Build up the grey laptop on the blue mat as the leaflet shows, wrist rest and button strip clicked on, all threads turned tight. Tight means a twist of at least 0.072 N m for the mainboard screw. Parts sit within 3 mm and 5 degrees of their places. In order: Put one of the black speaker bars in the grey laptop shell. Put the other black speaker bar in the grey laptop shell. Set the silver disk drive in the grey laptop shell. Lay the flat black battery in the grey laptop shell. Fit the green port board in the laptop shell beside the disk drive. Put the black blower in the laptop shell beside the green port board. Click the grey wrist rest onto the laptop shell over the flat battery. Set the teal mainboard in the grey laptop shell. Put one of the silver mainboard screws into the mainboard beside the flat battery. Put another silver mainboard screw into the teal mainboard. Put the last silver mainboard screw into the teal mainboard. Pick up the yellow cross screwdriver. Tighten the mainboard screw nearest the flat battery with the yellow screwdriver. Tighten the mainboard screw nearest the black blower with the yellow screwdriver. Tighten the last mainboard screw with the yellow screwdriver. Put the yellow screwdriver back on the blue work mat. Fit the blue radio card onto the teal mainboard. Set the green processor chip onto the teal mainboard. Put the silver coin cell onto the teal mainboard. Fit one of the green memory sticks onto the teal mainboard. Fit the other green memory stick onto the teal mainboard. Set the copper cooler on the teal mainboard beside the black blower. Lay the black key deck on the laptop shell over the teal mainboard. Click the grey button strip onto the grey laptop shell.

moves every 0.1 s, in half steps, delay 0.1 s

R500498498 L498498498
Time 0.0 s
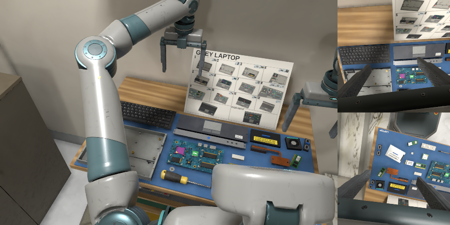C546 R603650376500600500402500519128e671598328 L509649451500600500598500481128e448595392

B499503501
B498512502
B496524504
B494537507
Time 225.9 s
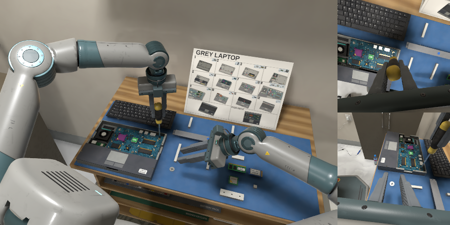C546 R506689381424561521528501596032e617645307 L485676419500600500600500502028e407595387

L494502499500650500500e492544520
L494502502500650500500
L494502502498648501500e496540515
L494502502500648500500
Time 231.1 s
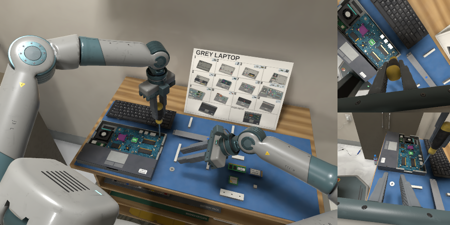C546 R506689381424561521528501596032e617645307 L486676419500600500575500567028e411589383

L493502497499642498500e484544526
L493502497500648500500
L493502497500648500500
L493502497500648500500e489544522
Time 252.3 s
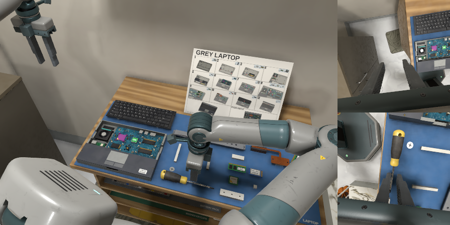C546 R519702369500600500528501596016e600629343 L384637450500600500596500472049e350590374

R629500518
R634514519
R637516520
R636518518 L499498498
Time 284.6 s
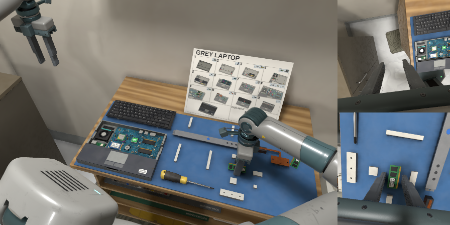C546 R562714384500600500527500596044e614638317 L384637450500600500596500472049e350590374

R499498498500500500478
hold
hold
hold
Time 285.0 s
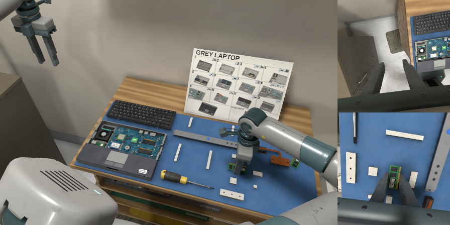C546 R562714384500600500527500596029e614638317 L384637450500600500596500472049e350590374

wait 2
R499466498
R494434499
R476404507e492460517
R450400515e480456545
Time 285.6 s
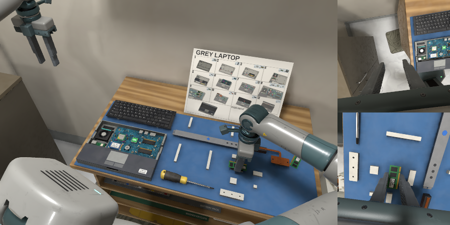C546 R562708384500600500527500596029e614637317 L384637450500600500596500472049e350590374

R415426529500500500500e465462577
R386462539e450472604
R369494546e437482621
R361508549e428484625
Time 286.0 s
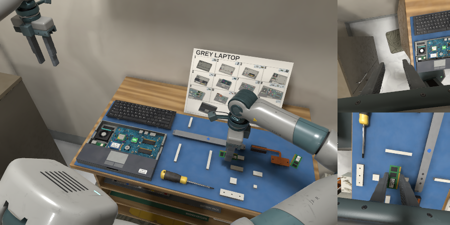C546 R549698388500600500527500596029e610631326 L384637450500600500596500472049e350590374

R360512550
R360514550
R359514548
R359514548
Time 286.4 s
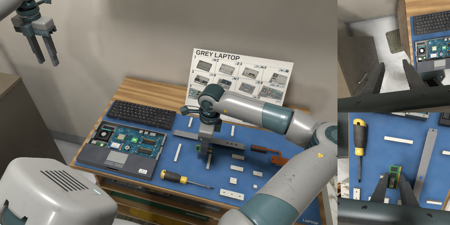C546 R527700396500600499527500596029e598629345 L384637450500600500596500472049e350590374

R360514550
R360514550e385498601
R360514550e380500594
R359512548
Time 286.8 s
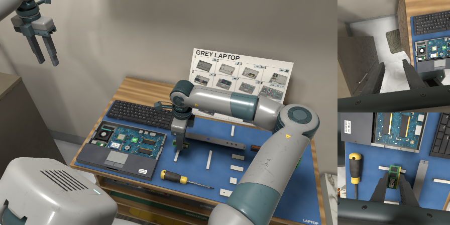C546 R504703404500600499527501596029e581629362 L384637450500600500596500472049e350590374

R361512549
R369514546
R391510538
R417508528
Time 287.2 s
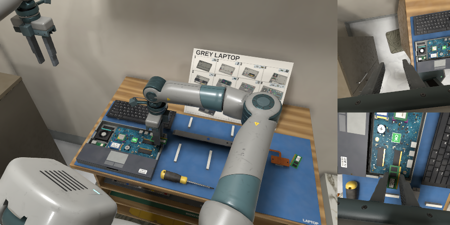C546 R483705412500600499527501596029e562629375 L384637450500600500596500472049e350590374

R451504514
R477500506
hold
hold
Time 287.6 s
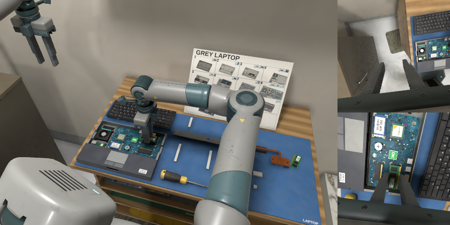C546 R474706415500600500527500596029e552631380 L383637450500600500596500472049e350590374

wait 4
R503498498
R505498497
hold
hold
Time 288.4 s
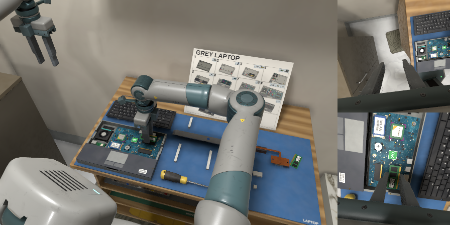C546 R474706415500600500527500596029e552631380 L383637450500600500596500472049e350590374

hold
hold
R502512499
R500526500
R500532500
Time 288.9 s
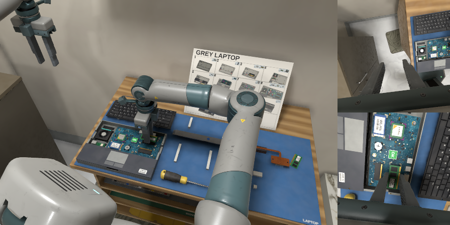C546 R475706415500600500527500596029e552631380 L383637450500600500596500472049e350590374

R502526499
R501520497
R501514497
R501510497
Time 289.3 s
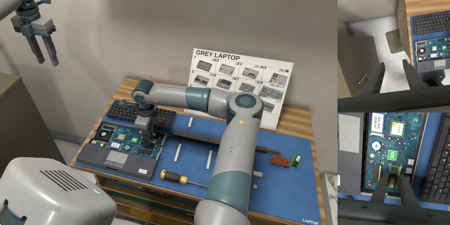C546 R475711415500600500527500596029e552634380 L384637450500600500596500472049e350590374

hold
hold
hold
R502498499500500500510
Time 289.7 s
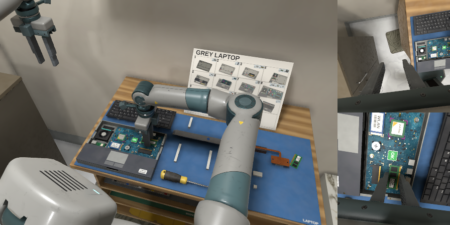C546 R474712415500600500527500596029e552634380 L383637450500600500596500472049e350590374

R502498499500500500506
R501494497
R501466497
R505436497
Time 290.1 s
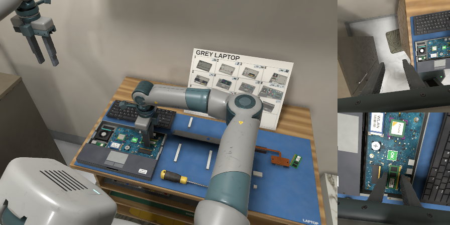C546 R475712415500600500527500596035e552634380 L383637450500600500596500472049e350591374

R530412494500494500500
R560410488500488500500e551452472
R597436482500478500500e580464457
R625468477500472500509
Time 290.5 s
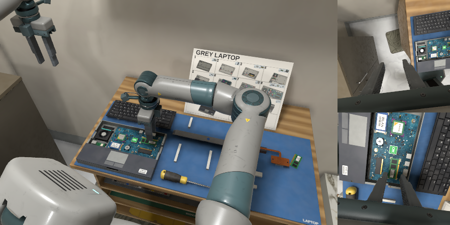C546 R479699414500600500523500597035e555628378 L383637450500600500596500472049e350590374

R640494474500468500500
R646504473500468500500
R646506473500468500500
R646506473499466498500
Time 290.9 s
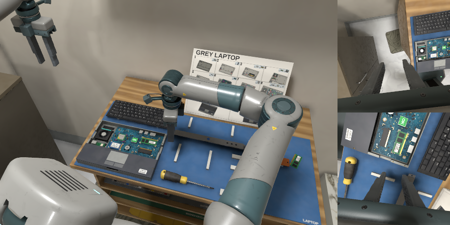C546 R501698411500600501507500600044e572627369 L384637450500600500596500472049e350591374

R646508473499466498500e598512416
R647508474499466498500
R647508474500468500500
R647508474500468500500
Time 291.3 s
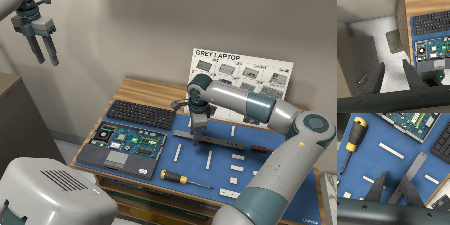C546 R524699408500600500488500599044e589629356 L384637450500600500596500472049e350590374

R646508473500466500500
R646506473499466498500
R646506473499466498500
R644506474501466497500e551508415
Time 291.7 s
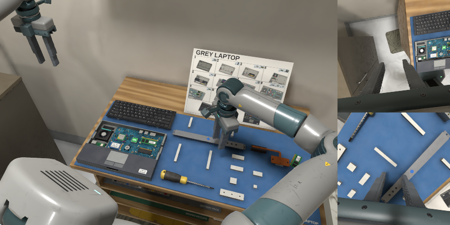C546 R547701404499600500470500595044e602632340 L384637450500600500596500472049e350590374

R647508474501468497500
R644506474502468499500
R646506476500468500500
R644506474500466500500
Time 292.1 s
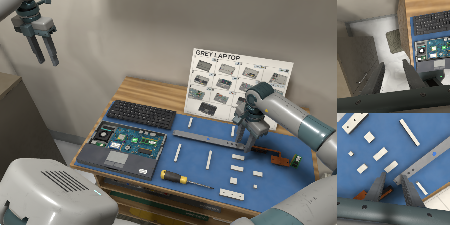C546 R571702400499600500454499589044e610634326 L384637450500600500596500472049e350591374

R646508473499466498500
R644506474501466497500
R644506474501466497500e516508453
R644506474501466497500e512500458
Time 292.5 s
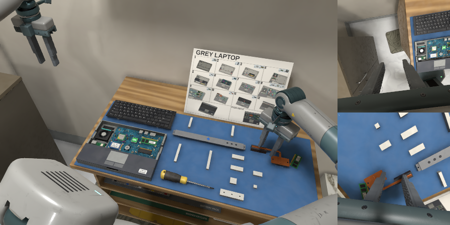C546 R594703397499600500438499578044e615637315 L384636450500600500596500472049e350591374

R640506474501468497500e510504469
R628506478502470499500e506502477
R601504482500476500500
R570502486500482500500
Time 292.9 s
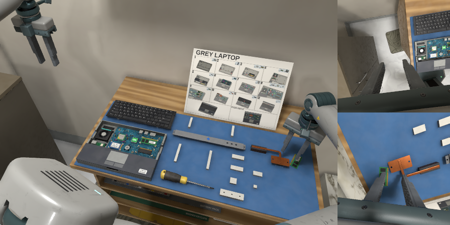C546 R616705394499600500425499567044e617637308 L384637450500600500596500472049e350590374

R539498490
R518496495501496497500
hold
hold
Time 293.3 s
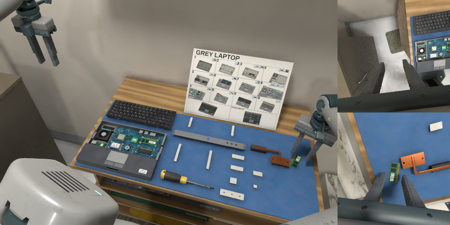C546 R623705392499600500422499562044e617638307 L384637450500600500596500472049e350591374

hold
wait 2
R494496499
hold
R494496499
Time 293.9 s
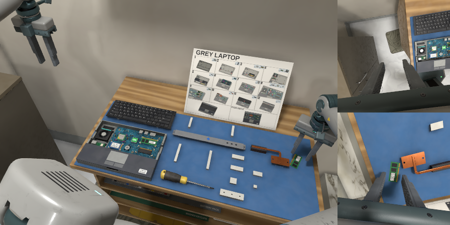C546 R623705392500600500422500562044e617638307 L384637450500600500596500472049e350591374

hold
hold
hold
R496524498
R498548497
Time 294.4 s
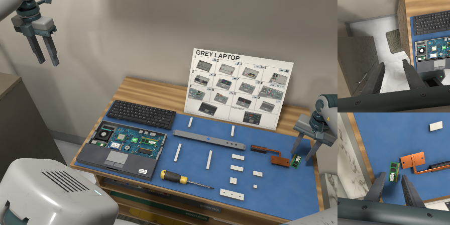C546 R623705392500600500422500562044e617637307 L384637450500600500596500472049e350591374

R497562495
R498554497
R498534497
hold
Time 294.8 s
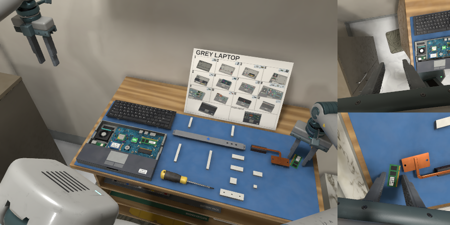C546 R623714392500600500422500562044e617640307 L384637450500600500596500472049e350591374

hold
hold
hold
R499498498500500500478
hold
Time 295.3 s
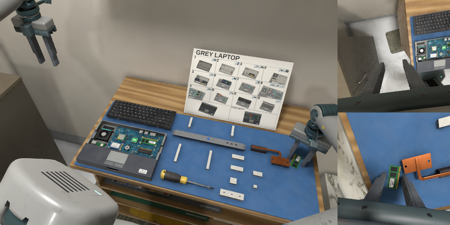C546 R623715392500600500422500562044e617640307 L384637450500600500596500472049e350591374

hold
hold
hold
R497498499500500500504
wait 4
R499464498
R494430499
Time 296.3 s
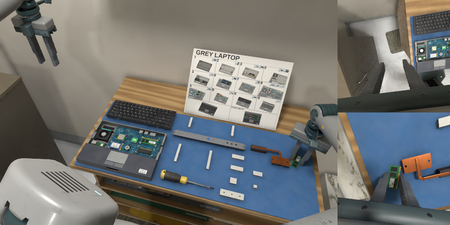C546 R623715392500600500422500562029e617640307 L384637450500600500596500472049e350591374

R478396500500502500500
R455386502500508500500
R417412503499516498500
R384448507500526500500
